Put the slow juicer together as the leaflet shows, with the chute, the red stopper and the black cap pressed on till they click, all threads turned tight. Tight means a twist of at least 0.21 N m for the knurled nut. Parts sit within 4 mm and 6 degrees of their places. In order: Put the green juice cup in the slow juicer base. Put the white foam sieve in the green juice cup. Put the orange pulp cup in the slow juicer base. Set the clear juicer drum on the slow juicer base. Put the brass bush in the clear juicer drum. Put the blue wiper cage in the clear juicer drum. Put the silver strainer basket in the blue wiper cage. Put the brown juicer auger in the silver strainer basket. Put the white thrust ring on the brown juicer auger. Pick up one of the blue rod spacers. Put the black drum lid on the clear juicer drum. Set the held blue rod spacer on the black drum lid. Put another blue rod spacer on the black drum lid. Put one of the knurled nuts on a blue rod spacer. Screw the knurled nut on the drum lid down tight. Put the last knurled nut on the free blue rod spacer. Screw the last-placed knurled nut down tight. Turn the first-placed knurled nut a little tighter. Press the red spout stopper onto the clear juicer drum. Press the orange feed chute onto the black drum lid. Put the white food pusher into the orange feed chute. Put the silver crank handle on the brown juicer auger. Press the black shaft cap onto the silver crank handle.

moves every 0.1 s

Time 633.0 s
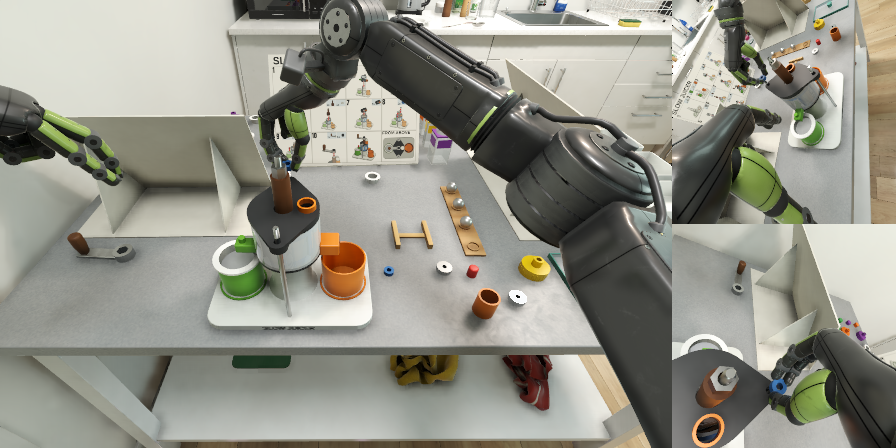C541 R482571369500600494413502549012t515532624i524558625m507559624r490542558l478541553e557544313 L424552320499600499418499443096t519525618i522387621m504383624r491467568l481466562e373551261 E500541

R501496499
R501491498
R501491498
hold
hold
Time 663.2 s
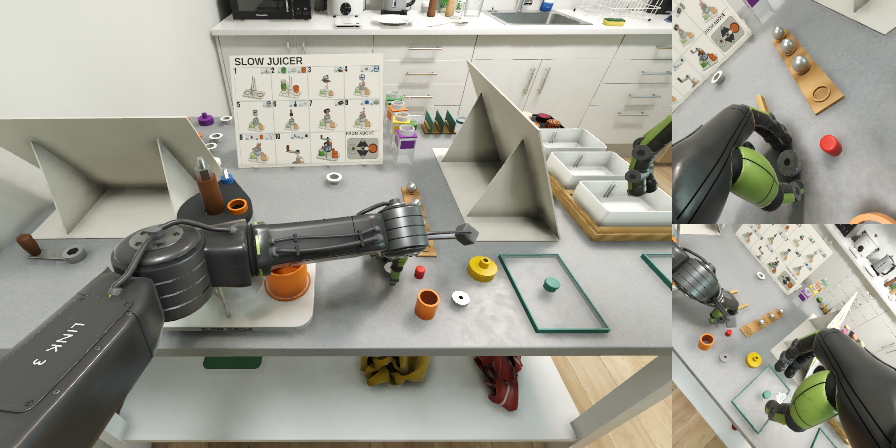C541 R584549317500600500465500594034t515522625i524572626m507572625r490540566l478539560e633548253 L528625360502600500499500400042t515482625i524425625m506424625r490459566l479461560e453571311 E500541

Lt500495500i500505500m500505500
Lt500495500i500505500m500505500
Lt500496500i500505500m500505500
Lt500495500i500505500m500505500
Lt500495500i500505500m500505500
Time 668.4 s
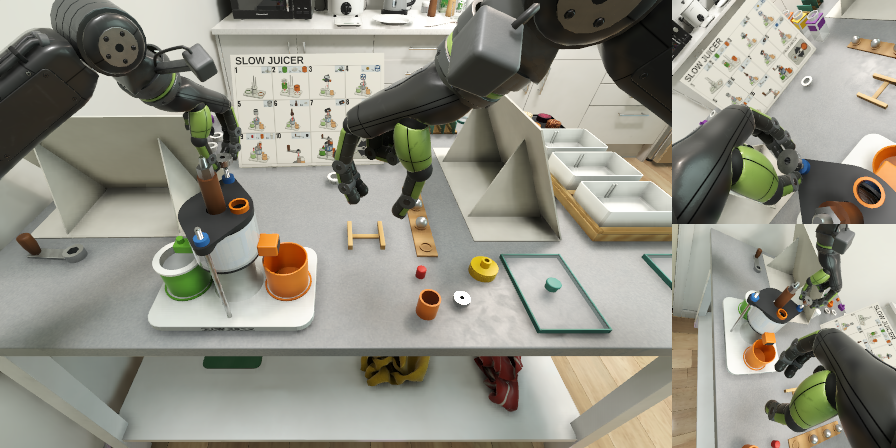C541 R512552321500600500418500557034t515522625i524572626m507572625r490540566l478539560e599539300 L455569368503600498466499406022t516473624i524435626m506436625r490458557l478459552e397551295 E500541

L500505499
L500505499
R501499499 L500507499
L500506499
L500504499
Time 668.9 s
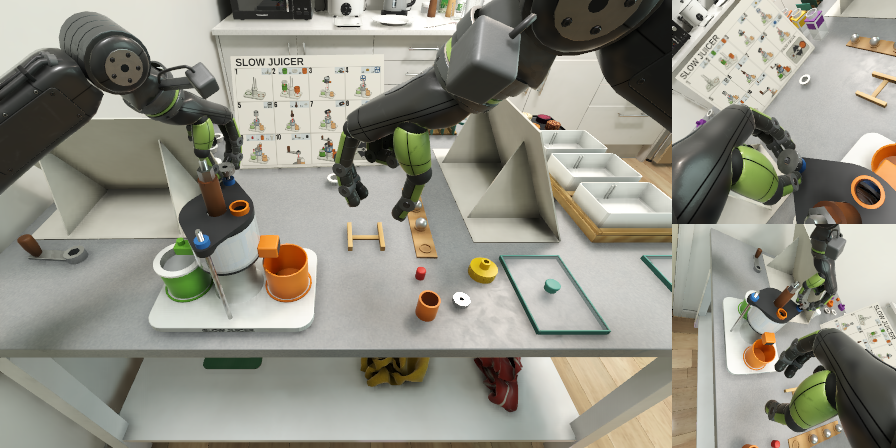C541 R512553321500600500418500557034t515522625i524572626m507572625r490540566l478539560e599539300 L455574369504600498466499406022t516473624i524435626m507436625r490458557l478459552e396553294 E500541

Lt500492498m500503499
hold
hold
L501499498501506503500
L502499497502513504500
L502499498502525503500
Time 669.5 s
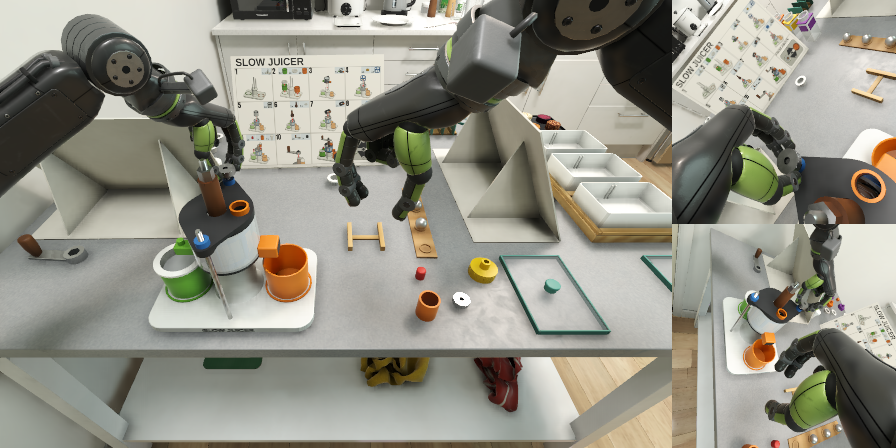C541 R512553321500600500418500557034t515522625i524572626m507572625r490540566l478539560e599539300 L455574368500600499457499410022t516472624i524435626m507436625r490458557l478459552e396553294 E500541

L501499498501535501500
L501499498500540500500
L501499498500541500500
L501499498500541500500
L501499498500538500500
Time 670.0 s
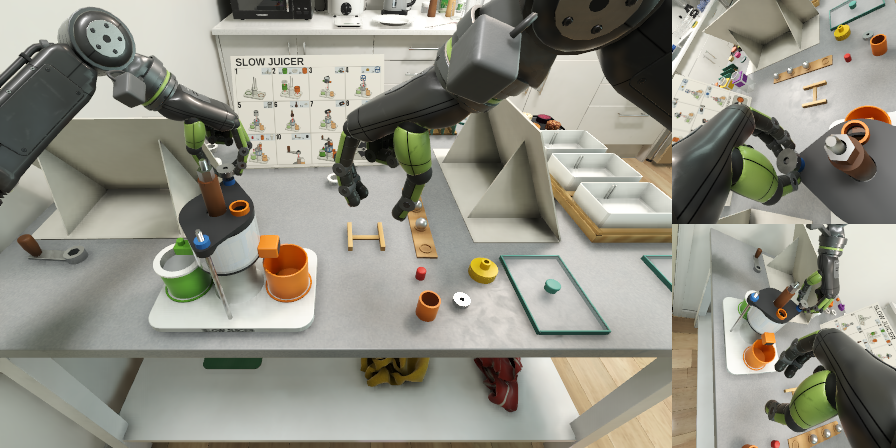C541 R512553321500600500418500557034t515522625i524572626m507572625r490540566l478539560e599539300 L455574368500600500412500453022t515472624i524435626m507435625r490458557l478459552e403555299 E500541

L501498498500524500500
L500498498501509500500
hold
hold
Lt501494499i499504499m500503499
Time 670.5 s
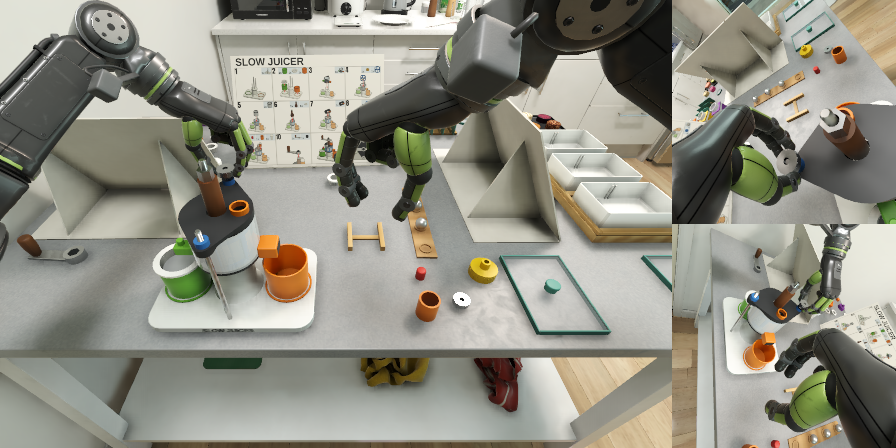C541 R512553321500600500418500557034t515522625i524572626m507572625r490540566l478539560e599539299 L455574368500600500402500481022t515472624i524435626m507436625r490458557l478459552e407554302 E500541

L500498498500498501500t500498500i500501500m500501500
L500498498500496501500t500501500i500499500m500499500
L500498498500493500500t500503500i500497500m500497500
L500499499500487500500t501505500i500495500m500495500
Re499501500 L500499499500480500500t501508500i500492500m500491500r500502503l500500502e486500491
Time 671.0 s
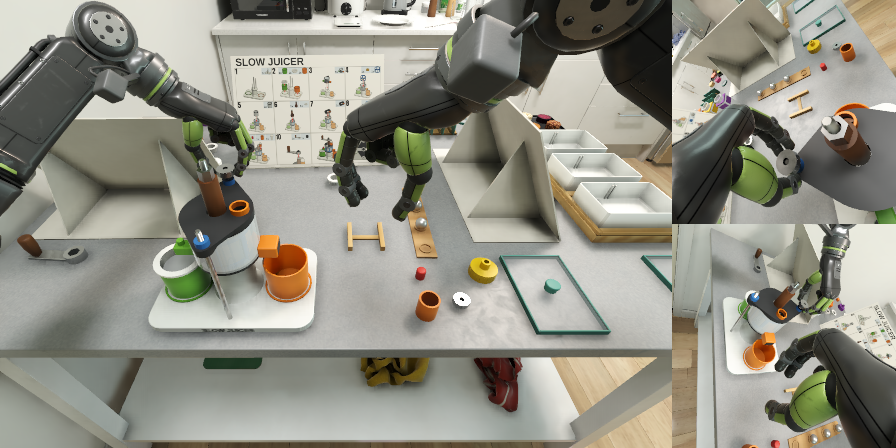C541 R512553321500600500418500557034t515522625i524572626m507572625r490540566l478539560e599539300 L455574368500600500405500470029t515476624i524432626m506432625r490458557l478459552e405554301 E500541

L500499499500466501500t500505500m500493500r500502504l500501503
L500498499500454501500t500502500m500496500r500502504
L501498498501450500500i500499500r500502503l501503504
L501499498501449499500r500501503l501502503
L502499499500449499500l501501503
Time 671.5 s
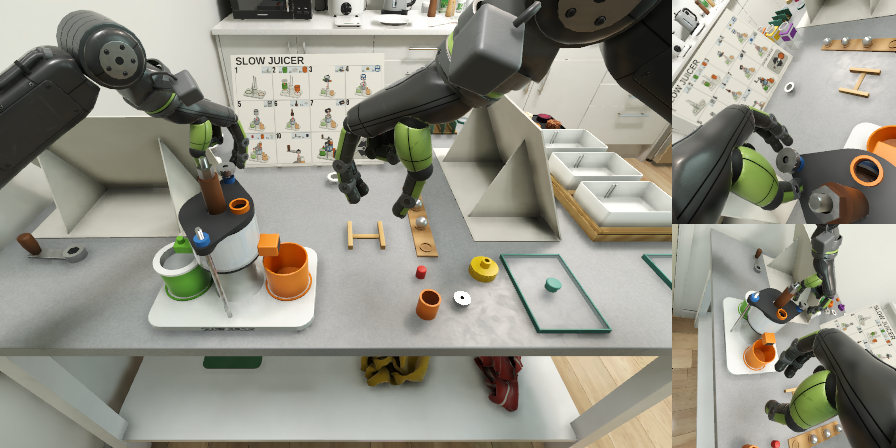C541 R512552321500600500418500557034t515522625i524572626m507572625r490540566l478539560e599539300 L455573368499600500455499411040t515480624i524426626m507426625r490461563l479462557e396552295 E500541

L502499500500448500500r500500502
L502499500500447500500r500499502e522485515
L501498499500447500500l500500501
L501498499500447500500
L502499499499447500500e541477519
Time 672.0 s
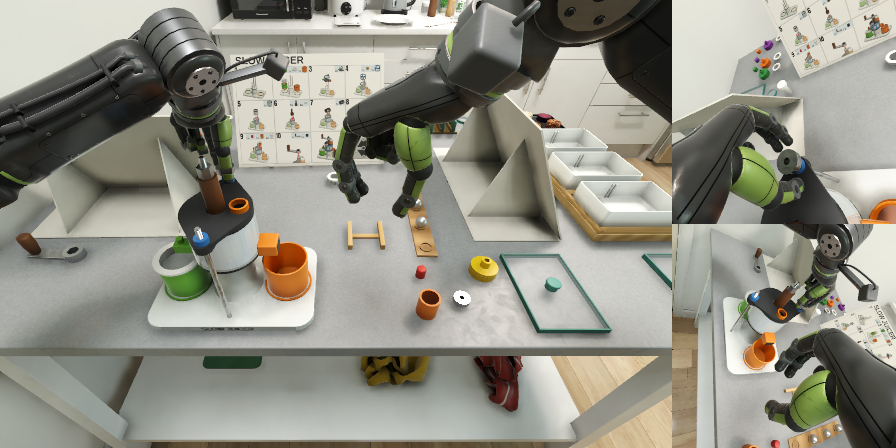C541 R512552321500600500418500557034t515522625i524572626m507572625r490540566l478539560e599539300 L455573369500600500549500413040t515480624i524426626m507426625r490460566l479462559e408545302 E500541

L502500498498447501500l500499501e544464514
L500498498499447501500e547461510
L500498499500447501500e552468508
L499498499500448501500e556473505
L500498499500460500500e548481502
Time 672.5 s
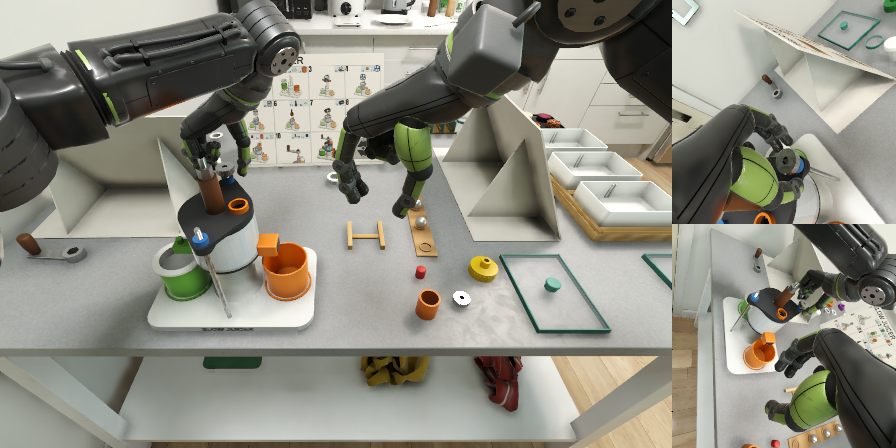C541 R512552321500600500418500557034t515522625i524572626m507572625r490540566l478539560e599539300 L455573368499600498600500494040t515480624i524426626m507426625r490460566l478461560e433528307 E500541

L500497499500474500500e535490500
L499498499500481500500e528496500
L498499499500483500500e528499500
L499500498500483500500e530502501
L500499498500484500500e533505500
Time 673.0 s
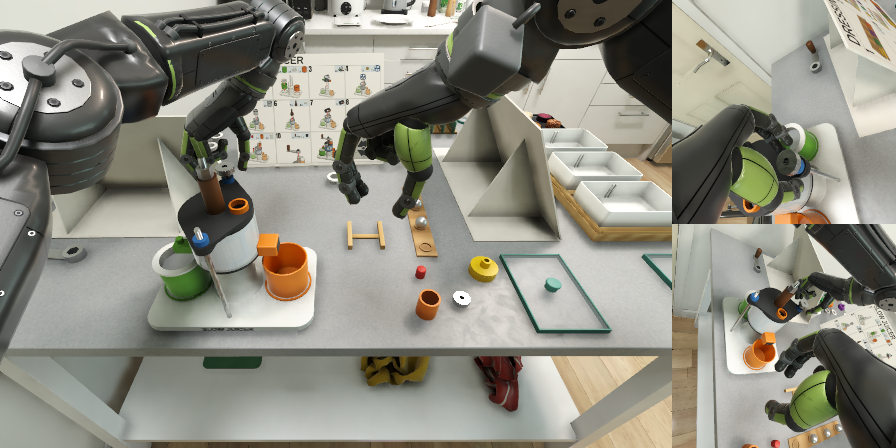C541 R512552321500600500418500557034t515522625i524572626m507572625r490540566l478539560e599539300 L455573369500600498594501534040t515480624i524426626m507426625r490460566l478461560e450525307 E500541

L500498499500490500500
hold
hold
hold
hold
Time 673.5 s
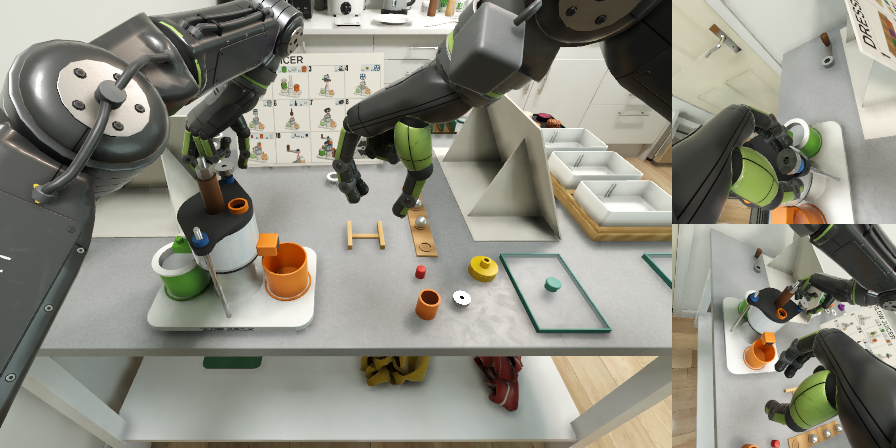C541 R512552321500600500418500557034t515522625i524572626m507572625r490540566l478539560e599538300 L455572369500600498591501542040t515480624i524426626m507426625r490460566l478461560e455526307 E500541

hold
L498500498
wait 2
L499499498
hold
Lt500495500i500506500m500505500
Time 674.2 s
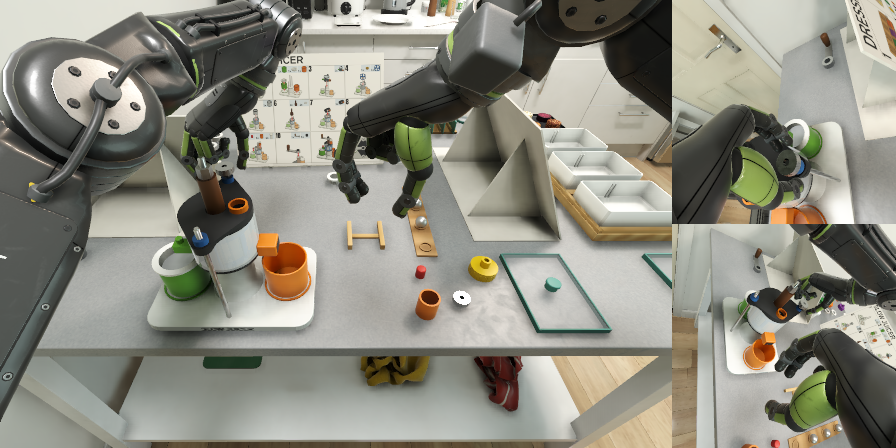C541 R512552321500600500418500557034t515522625i524572626m507572625r490540566l478539560e599538300 L454573369500600498591501542040t515480624i524426626m507426625r490460566l478461560e454526307 E500541

hold
Lt500495500i500507500m500505500
Lt500496500i500507500m500506500
Lt500496500i500507500m500505500
Lt500501500i500507500m500506500
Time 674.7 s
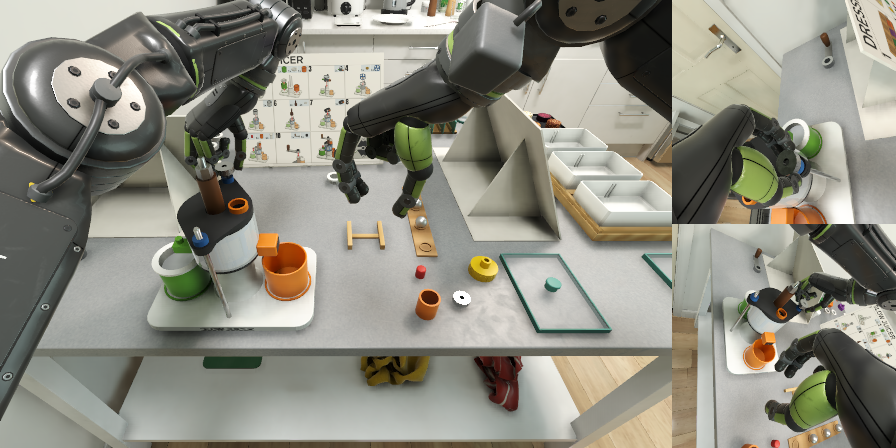C541 R512552321500600500418500557034t515522625i524572626m507572625r490540566l478539560e599538300 L454573369500600498591501542026t515475625i524435626m506433626r490460566l478461560e454526307 E500541

Lt500501500i500502499m500503500
Lt500494499i499504499m500502499l501500499
L500500498501501500500t501489498i499504498m500502498r500500497l501500497
L500500498500507500500
L499499498500515500500i499506499m500504499r500500497l500500497
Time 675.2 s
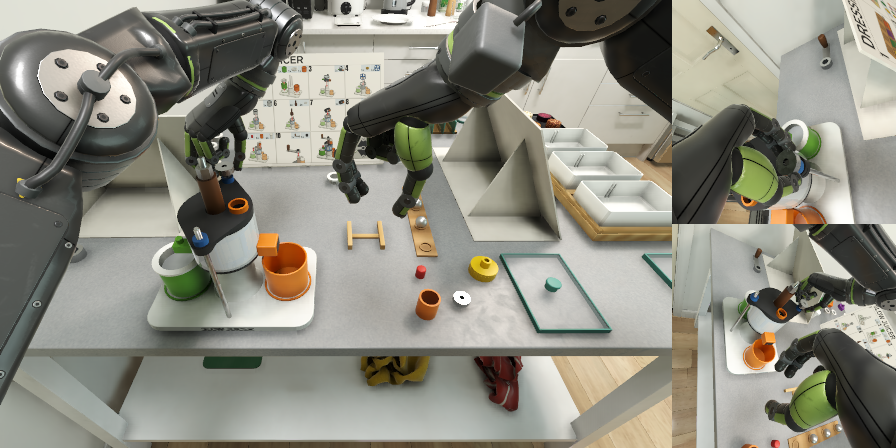C541 R512552321500600500418500557034t515522625i524572626m507572625r490540566l478539560e599538300 L454573369500600499591501541023t515474625i524437626m507435625r490460564l479461558e453524307 E500541

L498499498500527500500t500492498r500500497l500500498e470479492
L499500498500539500500l500500498e457480490
L499500498500546499500t499492498i499506498r500500497l501499498e450486489
L499499498500551499500
L499499498500555499500m499503499r500499498l500499498
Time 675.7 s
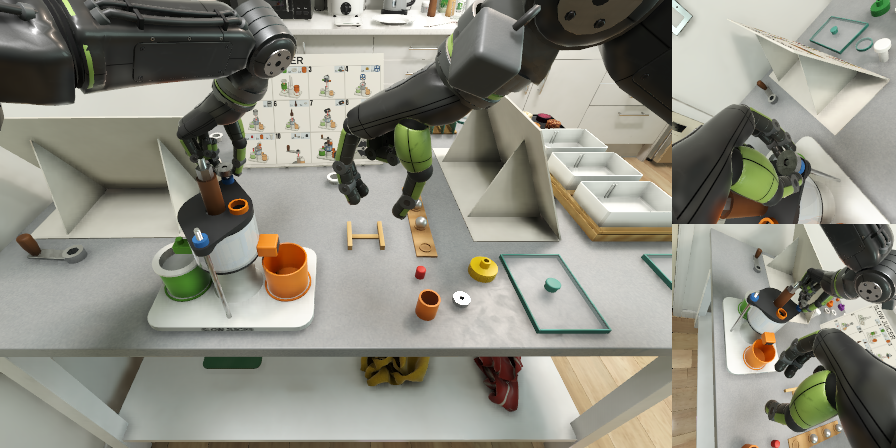C541 R512552321500600500418500557034t515522625i524572626m507572625r490540566l478539560e599539300 L454573368500600499597500477023t516474624i524437626m507436625r490460560l479460555e431514300 E500541

L500499497500556500500
L499500497500556500500e449503479
L499500497500556499500t498491498m500503499r500499499l500499499
L499499497500555499500
L498500497500552500500e462522486
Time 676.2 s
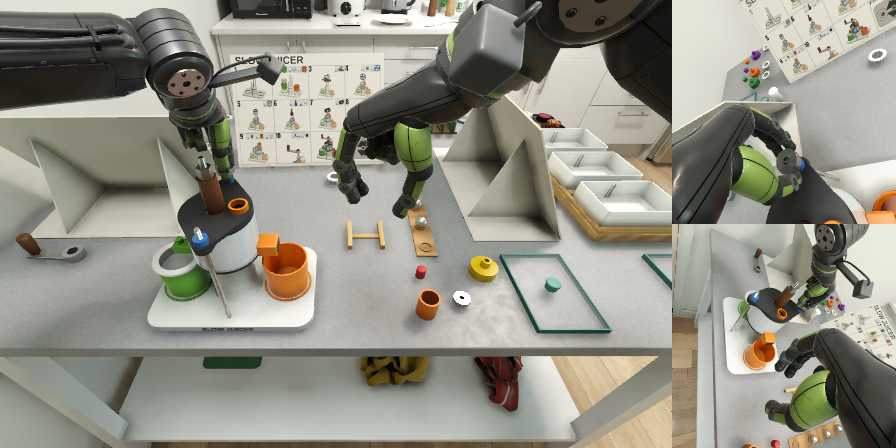C541 R512552321500600500418500557034t515522625i524572626m507572625r490540566l478539560e599539299 L455573368499600499530499404022t516473624i524436626m506435626r490459558l478459553e405517290 E500541

L498500498501549500500t498494499m500505498r500499499
L498500498500546499500
L498500498500544499500
L498500499500544500500e494537511
L498499499500545500500e503544519
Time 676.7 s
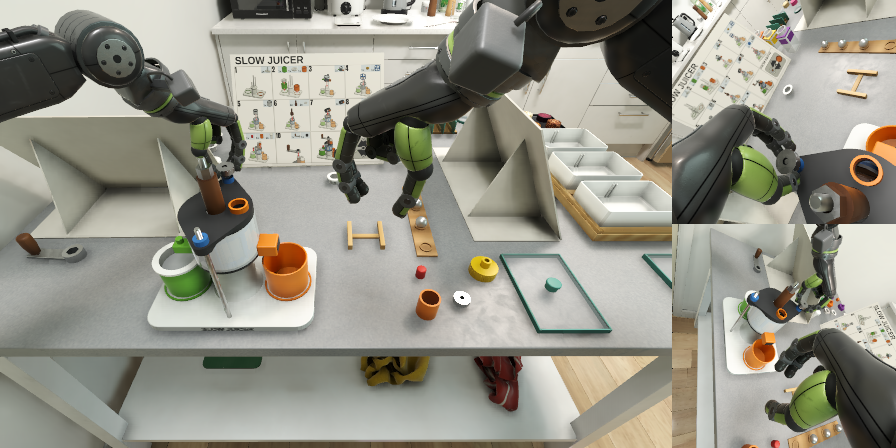C541 R512552321500600500418500557034t515522625i524572626m507572625r490540566l478539560e599538300 L455573368499600500438499422022t514473624i524436626m506434626r490458557l478458552e395532289 E500541

L497500499500547500500e514542524
L497500499499551500500e529532528
L498500499499549499500
L498500499499531499500
Lt500493498i499508498
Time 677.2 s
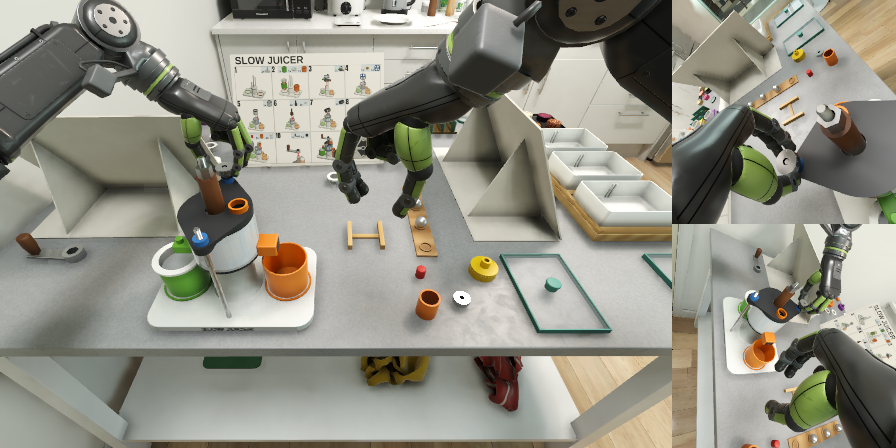C541 R512552321500600500418500557034t515522625i524572626m507572625r490540566l478539560e599538299 L455573368500600500400500490022t514473625i524436626m506435626r490458557l478458552e407545301 E500541

L498500498500502500500
hold
hold
Lt501495499i499505499m500504499
L498499499499499500500t500499500i500501500m500501500
L498499499499496500500t500501500i500499500m500499500
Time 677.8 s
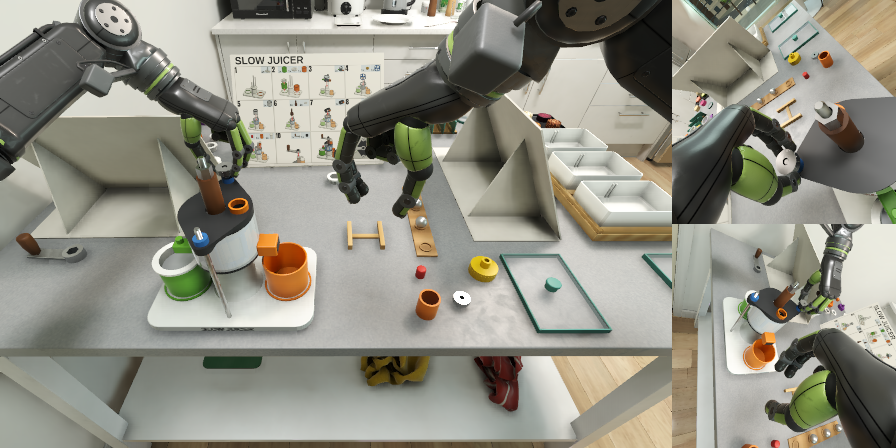C541 R512552321500600500418500557034t515522625i524572626m507572625r490540566l478539560e599538300 L455573368500600500400500492023t515473624i525436626m506434626r490458557l478458552e407545302 E500541

L498500499499493501500t500503500i500497500m500497500
L499500499500488501500t500505499i500494499m500495499
L499500499500480500500t500507500i500489499m500492499r500501502l501502503
L500499498500467500500i499491499r500503504l500501503
L500499498500456500500i499496500m500497500r500501506l501503504e474493480
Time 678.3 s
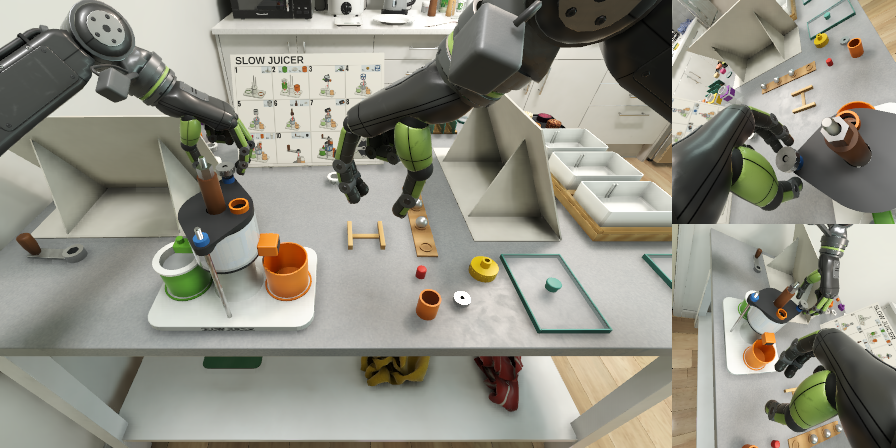C541 R512552321500600500418500557034t515522625i524572626m507572625r490540566l478539560e599538299 L454573368499600499409499459040t514480624i525425625m506425625r490459559l479460554e400545297 E500541

L501498498500452500500t501501500i499501500l501502503
L501499498500452499500t501500500m500501500r500499503l501501503
L502499498500453499500r500500502
L502499499500453500500r500500502e506483501
L502499500500451500500l500500501
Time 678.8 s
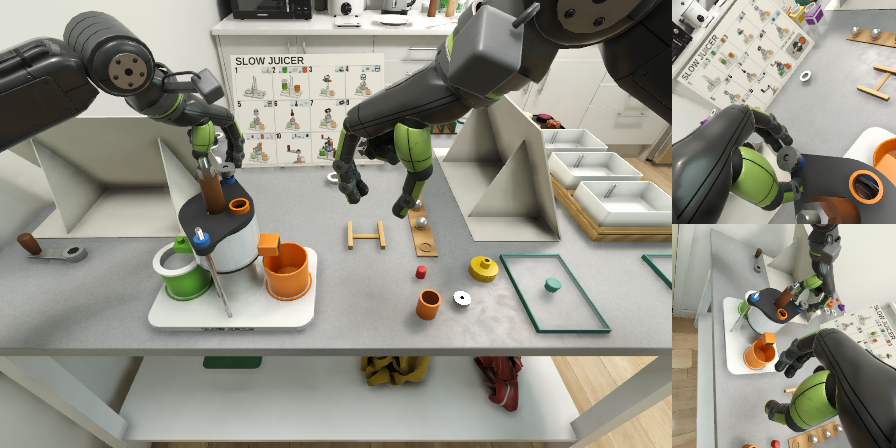C541 R512552321500600500418500557034t515522625i524572626m507572625r490540566l478539560e599539300 L454574368499600499474499404040t515481624i524426626m506426625r490459565l479461558e395538291 E500541

L501498499500448500500l500500501e523481513
L501499499500446500500
L501498500500445500500
L501499500499445501500e546488523
L501499499499445501500e551487521
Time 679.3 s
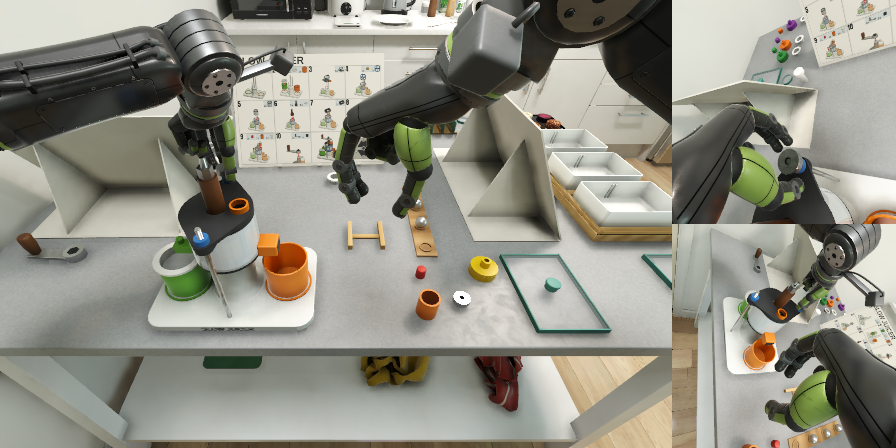C541 R512552321501600500418500557034t515522625i524572626m507572625r490540566l478539560e599539300 L454574369500600499567499425040t515481624i524426626m506426625r490459566l479461559e411530301 E500541

L502499498499445501500e555482515
L501500498499445500500e560480511
L501497499500449500500e558489509
L500496499500462500500
L500499498499474500500e530508506
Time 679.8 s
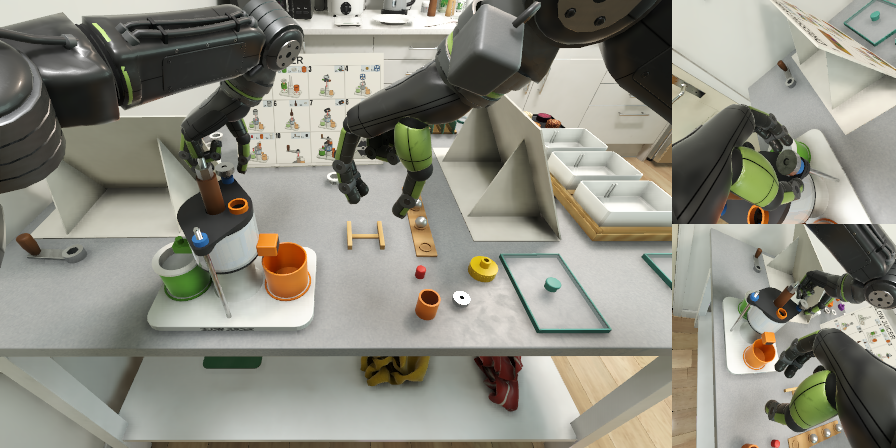C541 R512552321500600500418500557034t515522625i524572626m507572625r490540566l478539560e598538300 L454573369500600499600500508040t515481624i524426626m506426625r490459566l479461559e438524307 E500541

L498501498499480500500e527503503
L498500498500481501500e531500501
L499499498500481500500e536503501
L501498499500487500500
L501497500501495500500
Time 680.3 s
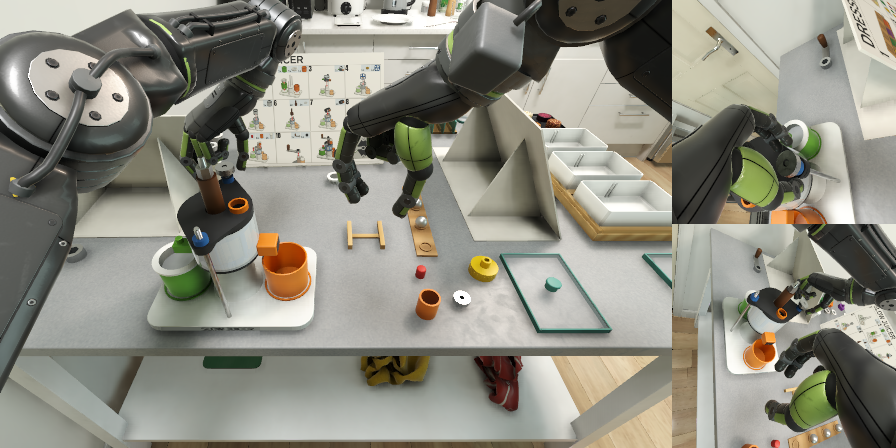C541 R512552321500600500418500557034t515522625i524572626m507572625r490540566l478539560e599538300 L454573369500600499591501541040t515481624i524426626m506426625r490459566l479461559e453525307 E500541

L499499498
hold
hold
Lt500498500i500503500m500502500
Lt500495500i500505500m500505500
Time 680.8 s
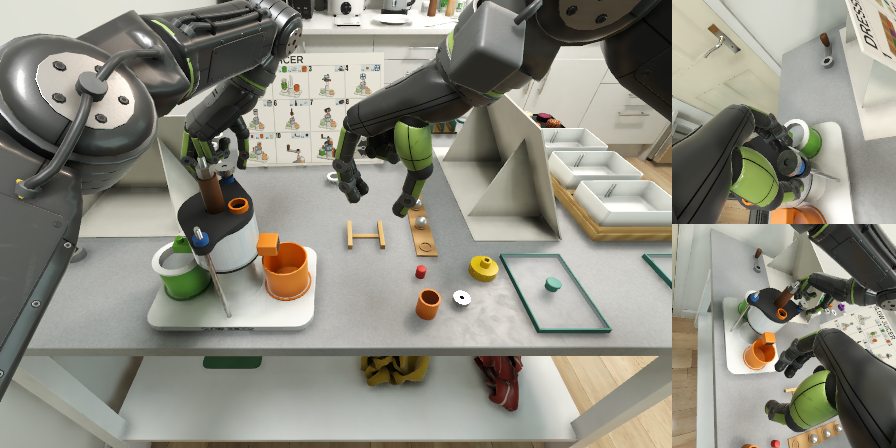C541 R512552321500600500418500557034t515522625i524572626m507572625r490540566l478539560e599538300 L454573368500600499591501542039t515480624i524427626m506426625r490459566l479461559e453525307 E500541

Li500505500
Lt500496500i500506500m500505500
Lt500496500i500506500m500505500
Lt500496500i500506500m500505500
Lt500496500i500501500m500505500
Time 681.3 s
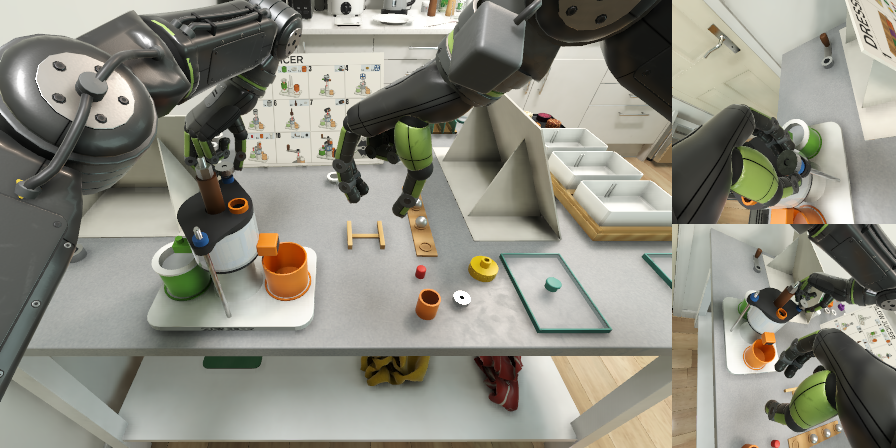C541 R512552321500600500418500557034t515522625i524572626m507572625r490540566l478539560e599538300 L454573368500600499591501542025t515474624i524435626m506434625r490459566l479461559e453525307 E500541

Lt500501500m500505500
Lt500496499i499504499m500501499
Lt500494499i499505499m500501499r500500497l500499498
Lt500495499l500500497
L499500499500505500500t500495499
L499500498500513500500r499500497l500499498
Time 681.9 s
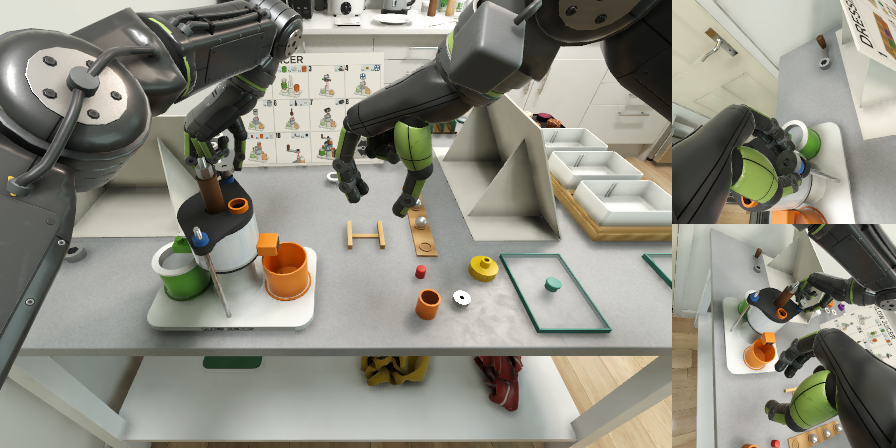C541 R512552321500600500418500557034t515522625i524572626m507572625r490540566l478539560e599538300 L454573369500600499593501537023t515474624i524435626m506435625r490459563l479461557e452524307 E500541

L499499498500525500500m500502499e473481493
L499500498500537500500t500495499r500499498l500499498e461480491
L499499499500545499500t500494499r500499498
L500499498500550499500i500505499l500500498
L500499498500553500500t499493498r500499498
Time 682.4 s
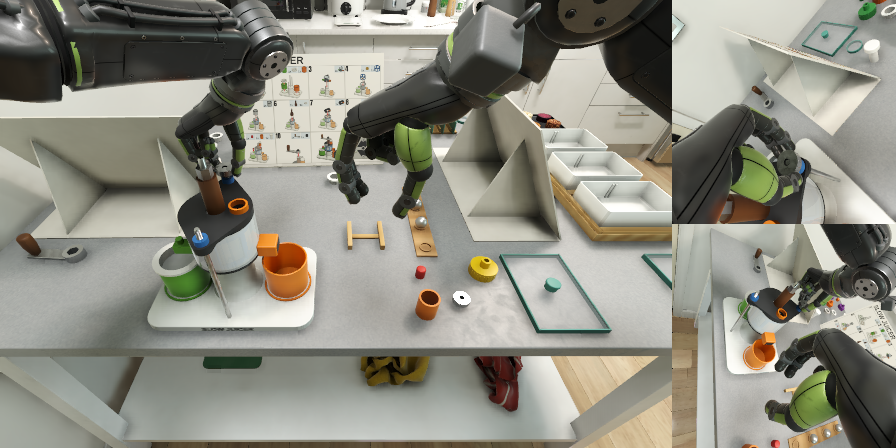C541 R512552321500600500418500557034t515522625i524572626m507572625r490540566l478539560e599539300 L454573368499600499592500461023t516473624i524435626m506435625r490458559l478460554e432514300 E500541

L500499498500555500500m500502499l500499499
L500500498500556499500l501499499e448500479
L499500497500556499500m500503499r500500499
L499499497500554499500
L499500498500551499500e461521486
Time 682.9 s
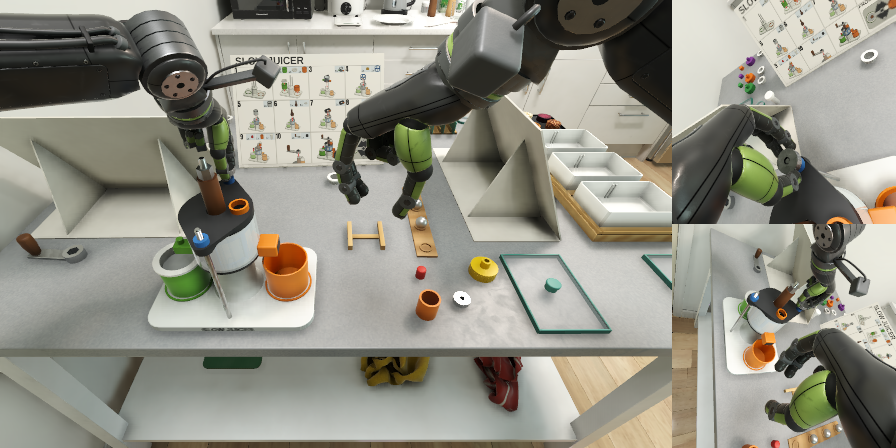C541 R512552321500600500418500557034t515522625i524572626m507572625r490540566l478539560e599539299 L454574368499600499514499401023t516472624i525434626m506434625r490458558l479459553e406516290 E500541

L499500498500548500500
L499500498500545500500
L499500498500543499500i498507498
L499500498500543499500e490540510
L499500498499545500500e499547517
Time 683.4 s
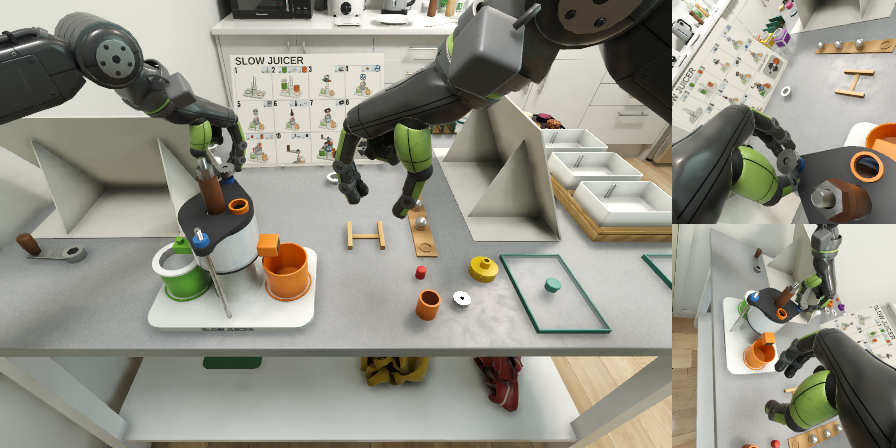C541 R512552321500600500418500557034t515522625i524572626m507572625r490540566l478539560e599539300 L455573368499600500435499424023t515472624i524434626m506434625r490458558l479459552e395531288 E500541

L498500498499546500500e511545523
L498500498499550499500
L499500498498552499500t500496499
L499500498499537499500
L499500497499516499500
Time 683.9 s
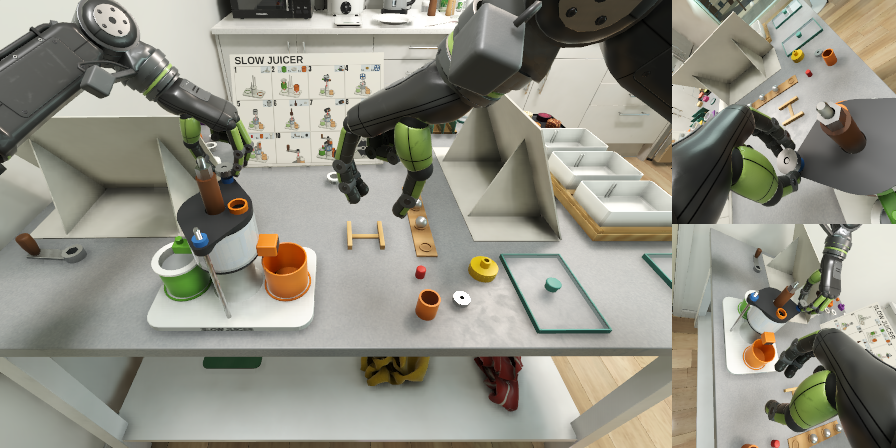C541 R512552321500600500418500557034t515522625i524572626m507572625r490540566l478539560e599538299 L454573368500600501400500491023t515472624i524434626m506434625r490458558l479459552e406544300 E500541

L499500497
hold
Lt500497500i499506499
Lt500499500i500503500m500502500
L499500498499499501500t500501500i500499500m500499500
L499500498499497501500t500503500i500497500m500497500
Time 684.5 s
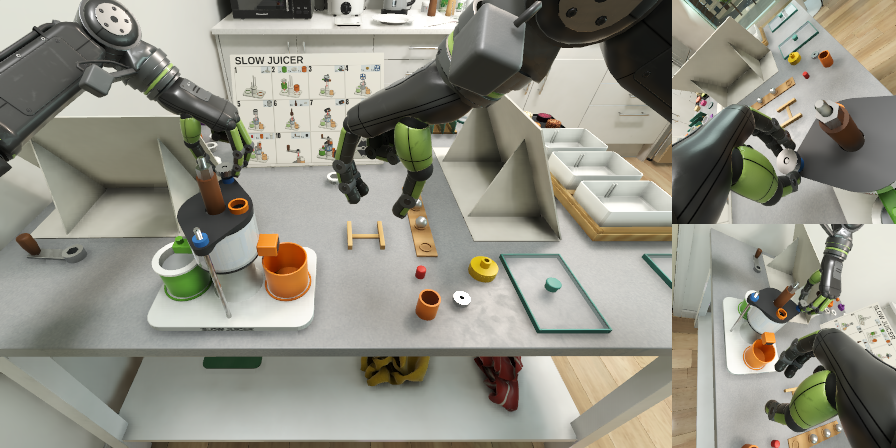C541 R512552321500600500418500557034t515522625i524572626m507572625r490540566l478539560e599538299 L454573368500600501400500492024t515472624i524433627m506433626r490458558l479459552e407544301 E500541

L499500498499494500500t500505500i499496500m500495500
L499500498499488500500t500506500i499491499m500493499r500501502l500501502
L500500498499482500500m500494499r500503503l501502503
L501499498500470500500i500496499m500497500r500503504l501503503
L501499499500458500500t500502500i500500499m501500500r500502503l500502503
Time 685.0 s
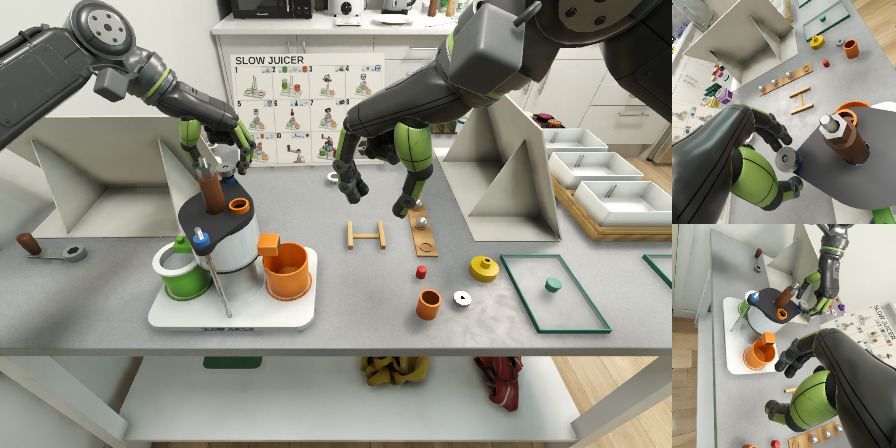C541 R512552321500600500418500557034t515522625i524572626m507572625r490540566l478539560e599539300 L454573368499600499405499470039t515479624i523424626m506425625r490460560l479461555e400544297 E500541

L501498498500453500500i500502500m500501500r500500502l500500502
L501498498500453500500m500501500r500500502l500500502
L502498498500454499500r500500502
L502499499500454499500r500500502l500500502e503482498
L502499499500452500500
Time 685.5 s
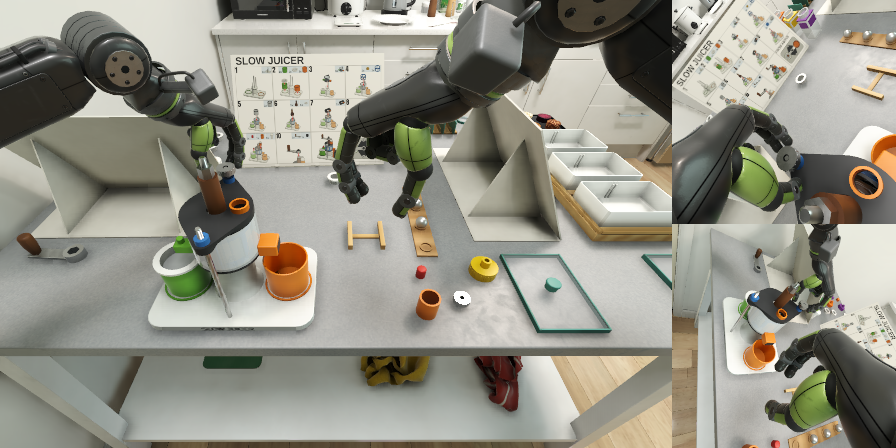C541 R512552321500600500418500557034t515522625i524572626m507572625r490540566l478539560e599539300 L454574368500600499469499405039t515480624i523426625m506426625r490461564l479462558e394537291 E500541

L501499499500449500500r500499501l500499501
L501499500500447500500r500499501
L501498500500445501500e539483521
L501498499499445501500
L501498499499445501500
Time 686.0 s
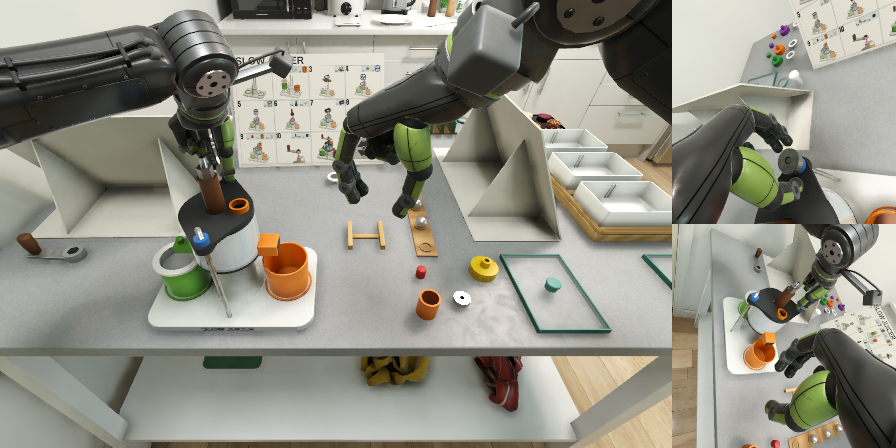C541 R512552321501600500418500557034t515522625i524572626m507572625r490540566l478539560e599539300 L454573368500600499562499421039t515480624i523426625m506426625r490460566l479461559e410529299 E500541

L501500499499445501500e553490519
L501501498499445500500e559481513
L501498498500446500500e559488511
L501497499500458500500
L500499499500472500500e532507507
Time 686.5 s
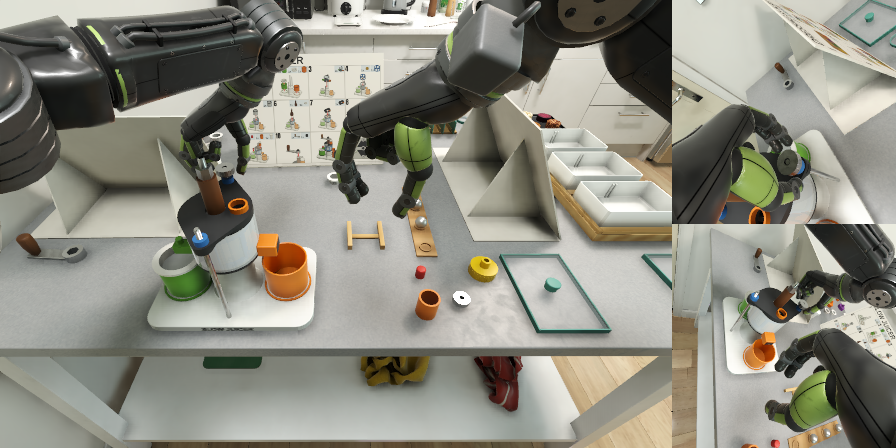C541 R512552321500600500418500557034t515522625i524572626m507572625r490540566l478539560e598538300 L454573369500600499600500505039t515480624i523426625m506426625r490460566l479461559e437524307 E500541

L499501498499479500500e529503504
L499499498499480501500e531501500
L499499498500481500500e535501502
L500498499501485500500e531503501
L500497499501492500500
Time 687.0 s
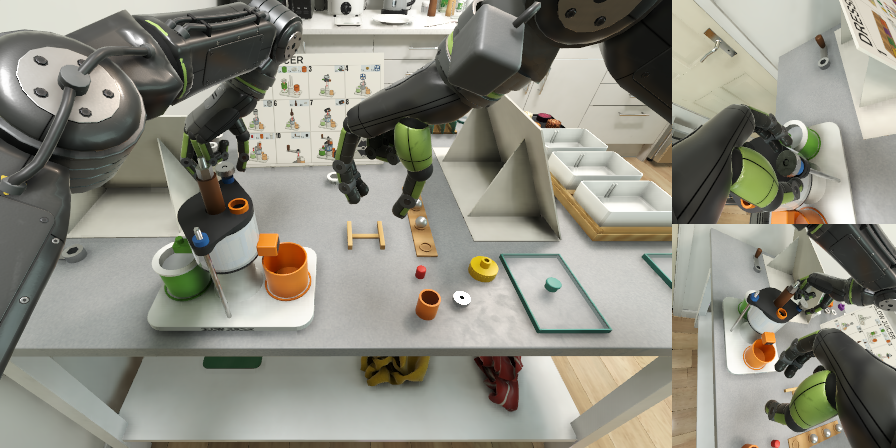C541 R512552321500600500418500557034t515522625i524572626m507572625r490540566l478539560e599539300 L454573369500600499591501541039t515480624i523426625m506426625r490460566l479461559e452525307 E500541

hold
hold
hold
Lt500496501i500505500m500505500
hold
